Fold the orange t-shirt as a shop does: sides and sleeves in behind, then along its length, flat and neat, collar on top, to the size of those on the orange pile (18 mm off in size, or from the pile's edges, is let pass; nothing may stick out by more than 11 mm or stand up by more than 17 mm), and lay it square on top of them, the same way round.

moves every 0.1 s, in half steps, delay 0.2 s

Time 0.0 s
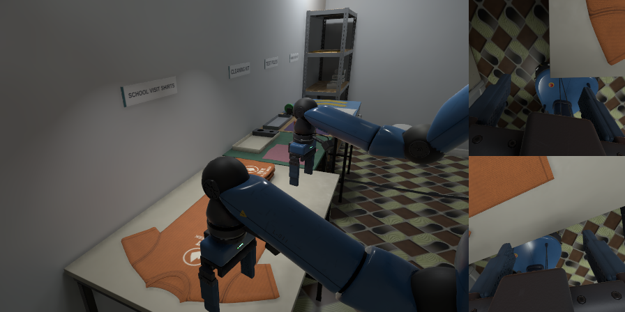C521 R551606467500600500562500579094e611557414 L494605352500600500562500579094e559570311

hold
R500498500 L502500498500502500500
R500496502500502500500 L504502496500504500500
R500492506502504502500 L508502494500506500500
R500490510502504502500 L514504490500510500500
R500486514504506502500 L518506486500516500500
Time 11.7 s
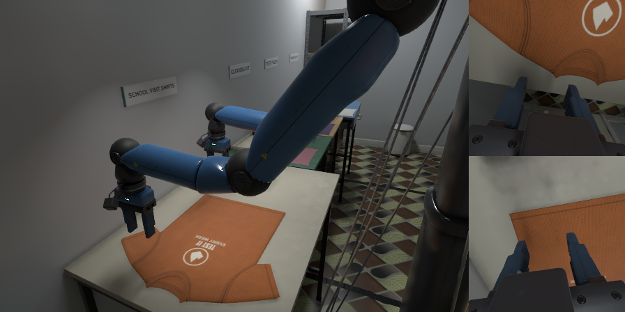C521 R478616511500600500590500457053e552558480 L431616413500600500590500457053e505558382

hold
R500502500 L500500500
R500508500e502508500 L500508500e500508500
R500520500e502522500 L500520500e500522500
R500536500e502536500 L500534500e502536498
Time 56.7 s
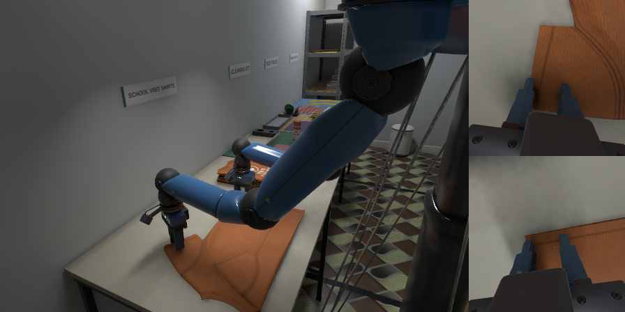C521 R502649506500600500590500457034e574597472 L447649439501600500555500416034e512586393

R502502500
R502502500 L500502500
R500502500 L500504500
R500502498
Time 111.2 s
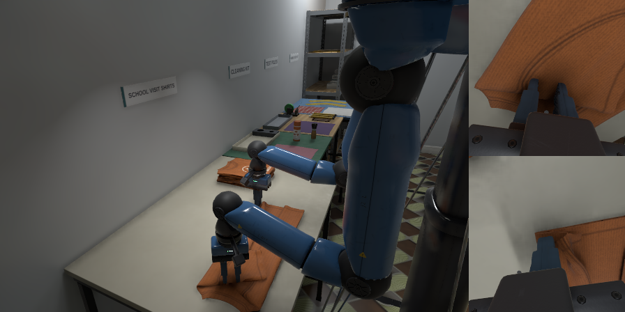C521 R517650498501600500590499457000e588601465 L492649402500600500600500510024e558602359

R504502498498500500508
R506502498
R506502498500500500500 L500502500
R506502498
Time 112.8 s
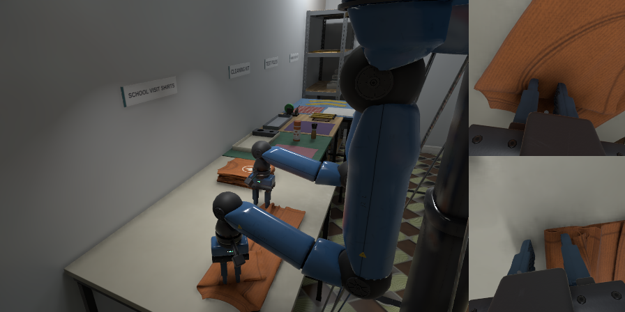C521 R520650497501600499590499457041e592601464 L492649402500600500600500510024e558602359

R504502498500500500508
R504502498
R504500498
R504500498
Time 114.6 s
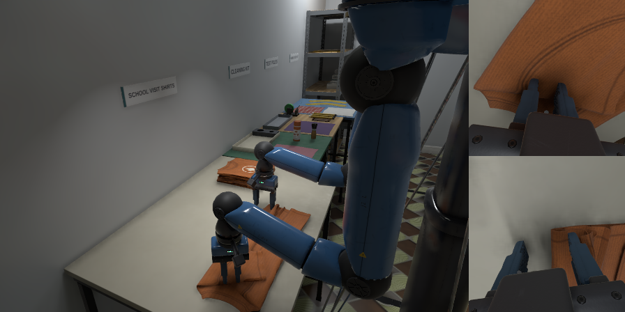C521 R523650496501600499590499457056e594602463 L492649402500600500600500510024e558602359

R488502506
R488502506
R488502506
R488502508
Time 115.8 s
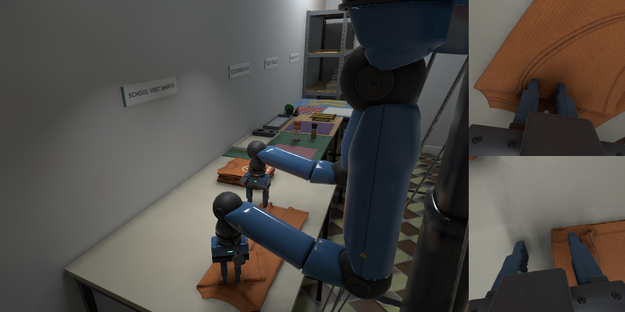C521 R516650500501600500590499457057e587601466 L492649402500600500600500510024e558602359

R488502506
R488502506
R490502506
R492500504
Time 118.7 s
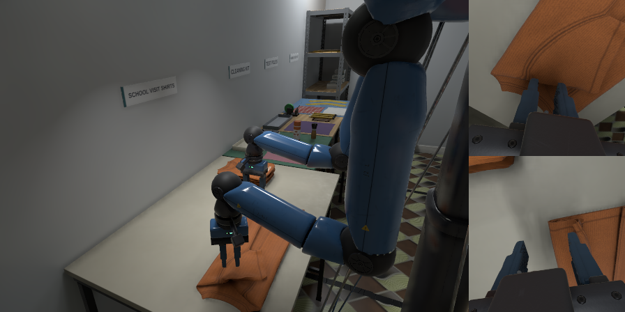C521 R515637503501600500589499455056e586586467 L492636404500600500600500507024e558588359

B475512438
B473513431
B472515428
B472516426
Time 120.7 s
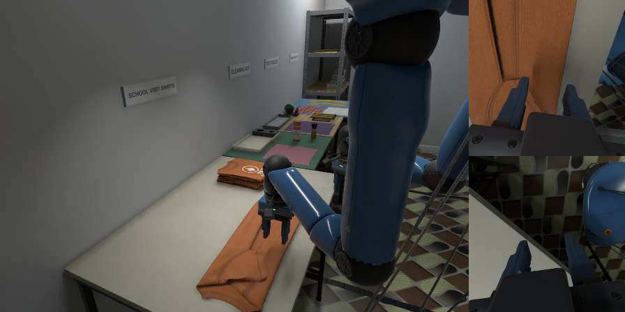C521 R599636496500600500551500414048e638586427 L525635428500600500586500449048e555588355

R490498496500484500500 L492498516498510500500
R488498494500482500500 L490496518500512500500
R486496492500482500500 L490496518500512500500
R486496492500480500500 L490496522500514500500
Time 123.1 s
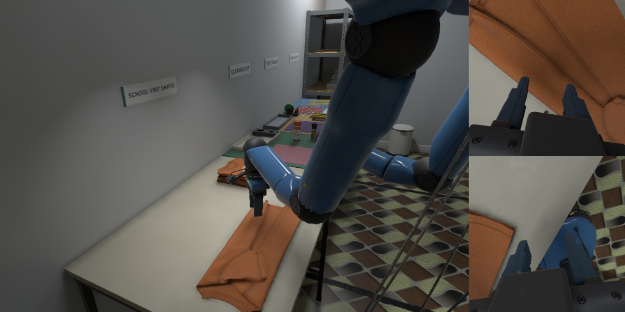C521 R573636484501600500597499525048e629585428 L512635467500600499515499401048e540580394

R476506490500466500500 L502506536500522500500
R476506492500468502500 L502506534500522500500
R476506492500468502500 L502506534500522500500
R476504492500468500500 L502506534500522500500
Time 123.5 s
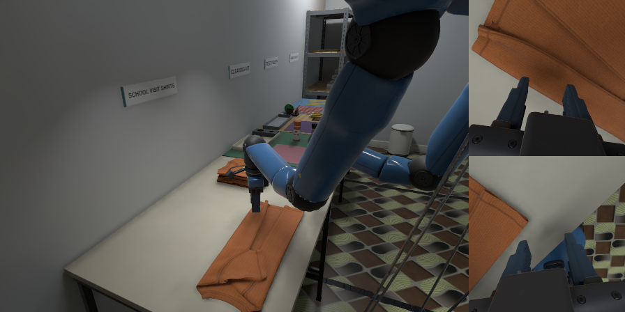C521 R568637482501600500589499546048e627584429 L513636474500600500500500400048e539577399

R476506492500470500500 L504506532502520500500
R478506492500472500500 L504506530502518500500
R480506494500474500500 L504506528500518500500
R480506494500476500500 L504506526500518500500
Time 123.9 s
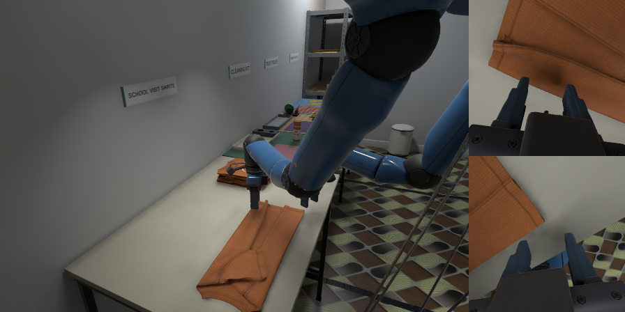C521 R562638480500600500575500566048e624583430 L513638482500600500484500401048e538573406

R482506494498476500500 L506508524500516500500
R484506494500478500500 L506506524500514500500
R484504496500480500500 L506504522502514500500
R486504496500482500500 L506504518502512500500
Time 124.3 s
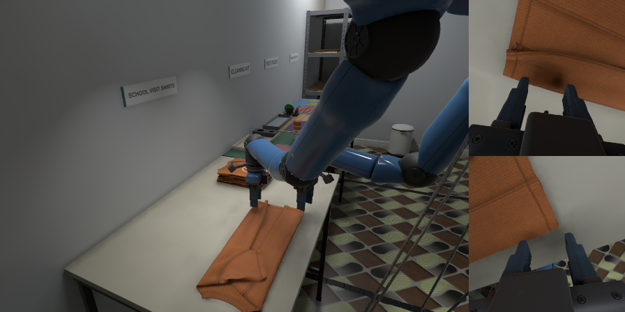C521 R558640479500600500561500579048e621582431 L514640488500600499471499404048e537569412

R488504496500484500500 L504504516500510500500
R490504494500486500500 L504504514500510500500
R490502496500490502500 L502502512500508500500
R492502498500492500500 L502502510500506500500
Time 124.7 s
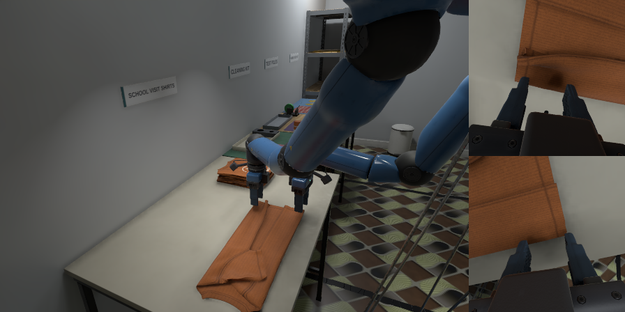C521 R555641478501600500548500588048e619581431 L515641492500600500461500408048e536564418

R496502500500494500500 L502502508
R498500500 L502502502500502500500
hold
hold
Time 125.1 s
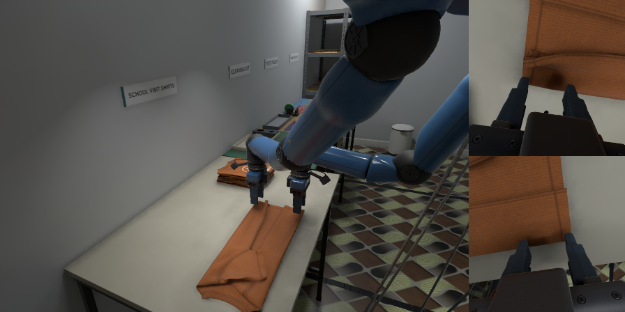C521 R553642477500600500543500590048e618581431 L516642494500600500458500409048e536562420

hold
R500502500 L500502500
R500506500 L500506502
R500508500 L502508502
R500512502 L502510504
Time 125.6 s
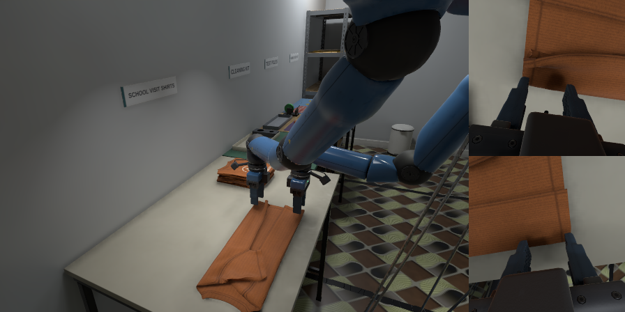C521 R553642477500600500543500590048e618581431 L516642494500600500457500410048e536562420

R500514502 L502514502
R500516502 L502516502
R500514502 L502516502
R500514502 L502512504
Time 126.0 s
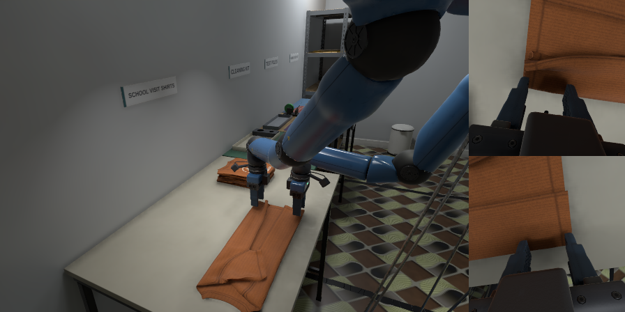C521 R553645478500600500543500590048e618581432 L516644495500600500457500410048e536560422

R500510502 L502510502
R500506500 L500506500
hold
L500500500
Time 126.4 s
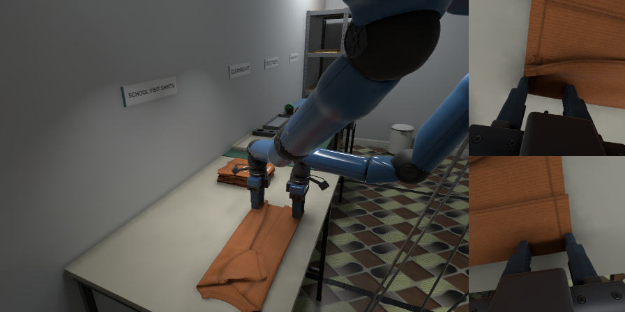C521 R553648478500600500543500590048e617580432 L516648495500600499457500410048e535557425

hold
hold
R502500500
R502502500 L500502498
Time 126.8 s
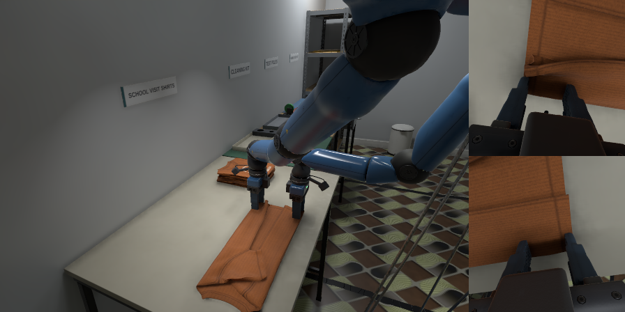C521 R553648478500600500543500590048e617580432 L516648496500600500457500410048e535556425

R500504500 L500504498
L500504500
L500502500
R500502500 L500502500
hold
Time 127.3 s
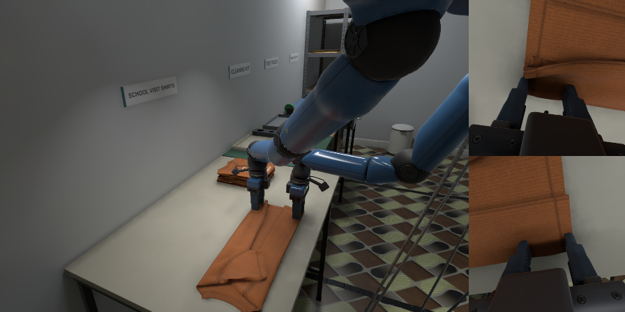C521 R553649478500600500543500590048e617580432 L516649495500600500457500410048e535556426

R500502498 L500500500
R500502498 L500502500
R502502500
R502502500 L500502500
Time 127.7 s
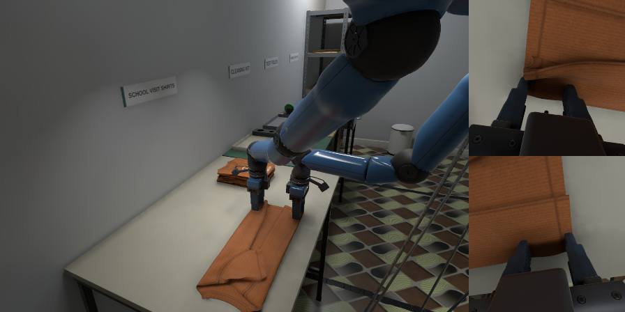C521 R553649478500600500543500590048e617580432 L516649495500600500457500410048e535555426

R500502500 L500504500
R500504500
hold
R500502500 L500504498
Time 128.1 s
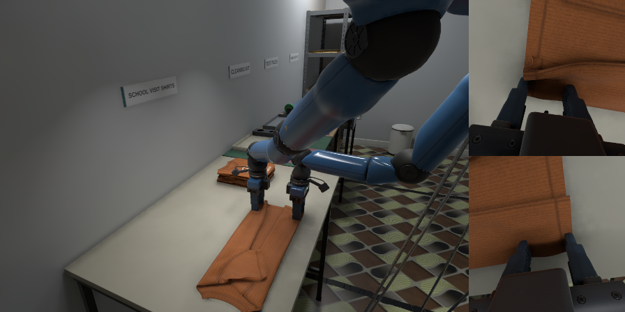C521 R553649478500600500543500590048e617580432 L516650496500600500457500410048e534554427

hold
R500504500
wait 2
R500502500500498500494 L500504500500500500494
R500504500
hold
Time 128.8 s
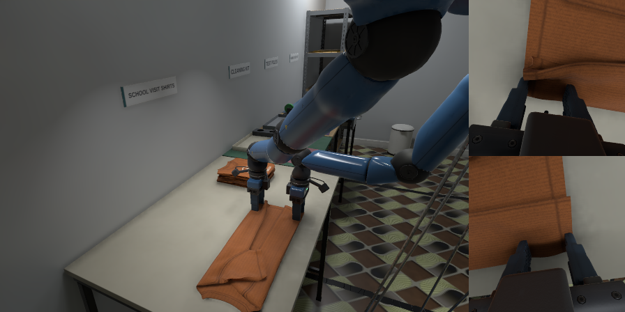C521 R553650478500600500543500590048e617580432 L516650496500600500457500410048e534554428

hold
R500504500498500500495 L500504498500500500495
L500506498
R500506500500500500495 L500506498498500500495
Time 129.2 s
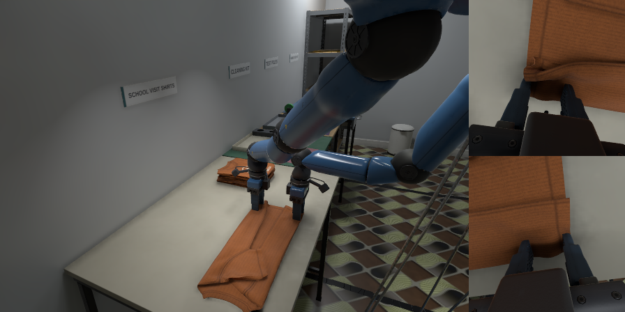C521 R553650478500600500542500591038e617580432 L516650496500600500457500410038e534554427

hold
R500504500500500500495 L500504498500500500495
hold
R500506500498500500494 L500506496500500500494
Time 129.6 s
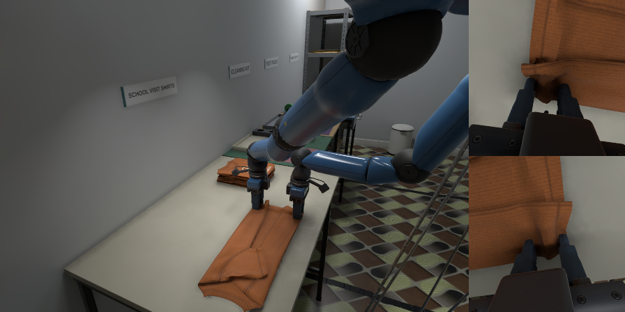C521 R553650478500600501542500591033e617580432 L516650496500600500457500410033e534552429

hold
R500506500500500498495 L500504498498500500495
hold
R500504500498500500494 L500506498500500500494
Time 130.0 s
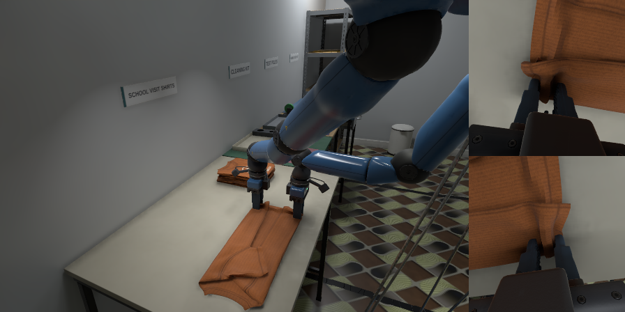C521 R553650478500600500543500591023e617580432 L516650496500600501457501410023e535554427

hold
R502506500500500500493 L500506498500500500493
R502506500500500500493 L500506498498500500493
hold
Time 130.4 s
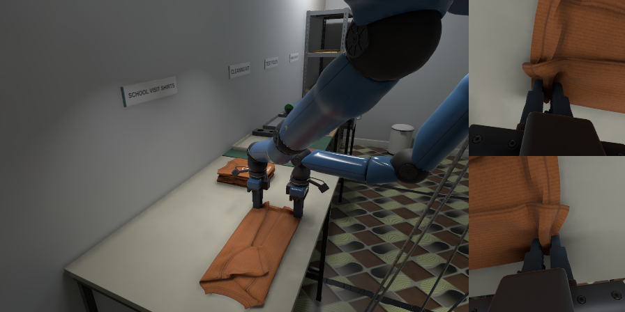C521 R553650478500600500543500590013e617580433 L516650496500600500457500410014e535554427

L500504498500500500500
hold
L500506498
R500504500
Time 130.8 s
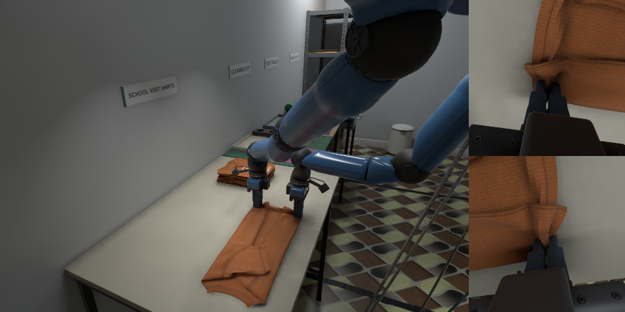C521 R553650478500600500543500590008e617580432 L516650496500600500457500410008e534553428

hold
L500504498
hold
R502506500
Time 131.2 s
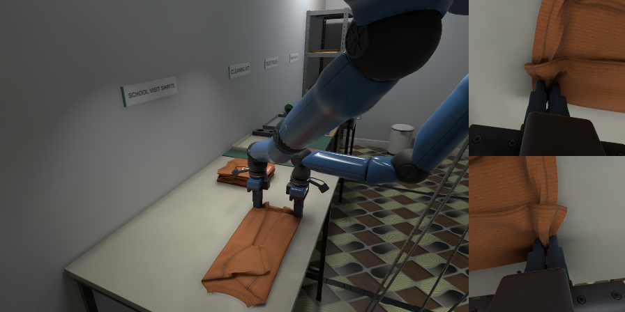C521 R553650478500600500543500590008e617580432 L516649496500600500457500410008e534554427

hold
R500504500 L500506498
hold
hold
hold
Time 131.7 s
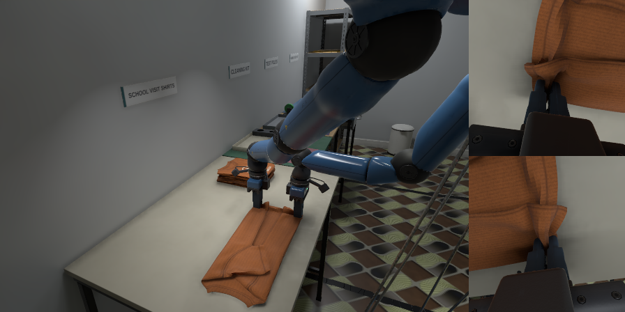C521 R553650478500600500543500590008e617580432 L516650496500600500457500410008e534554428

R502506500
L500504498
hold
L500506498
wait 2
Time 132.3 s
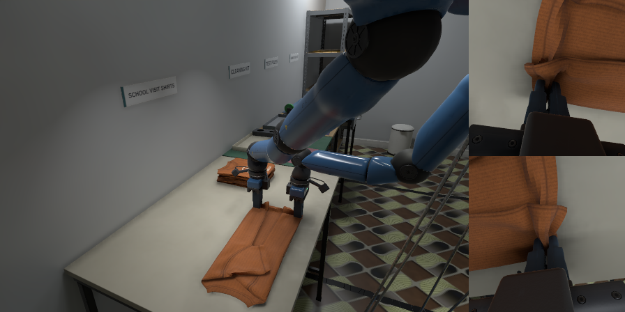C521 R553650478500600500543500590008e617580432 L516649496500600500457500410008e534554427

R500504500
hold
R500506500 L500504498
hold
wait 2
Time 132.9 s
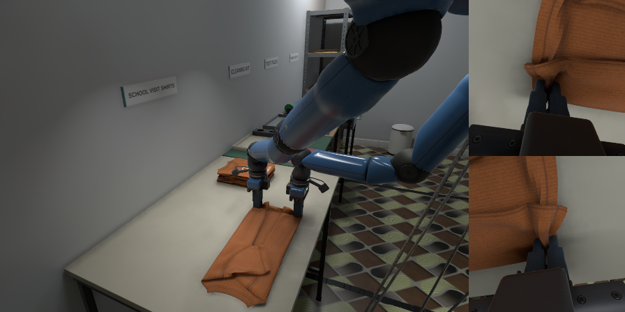C521 R553650478500600500543500590008e617580432 L516649496500600500457500410008e534554427

hold
L500506498
hold
R502504500
hold
R500506500
L500504498
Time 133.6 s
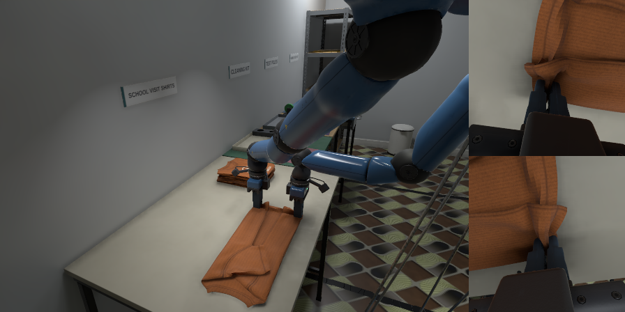C521 R553650478500600500543500590008e617580432 L516650496500600500457500410008e534554428

hold
hold
L500506498
hold
hold
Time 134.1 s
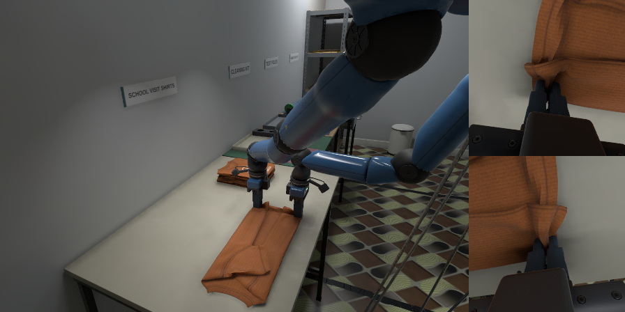C521 R553650478500600500543500590008e617580432 L516650496500600500457500410008e534554428

hold
L500504498
hold
R502506500
L500506498
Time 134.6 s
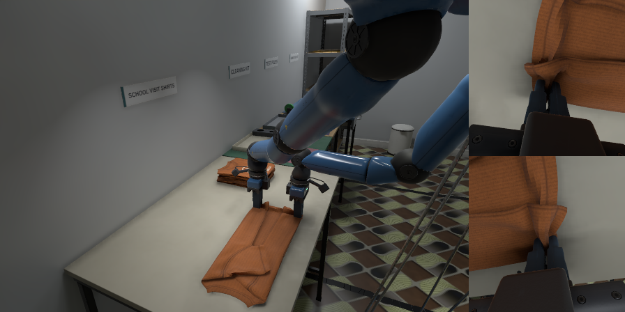C521 R553650478500600500543500590008e617580432 L516649496500600500457500410008e534554427

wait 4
R500508500
hold
R502506500 L500504498
hold
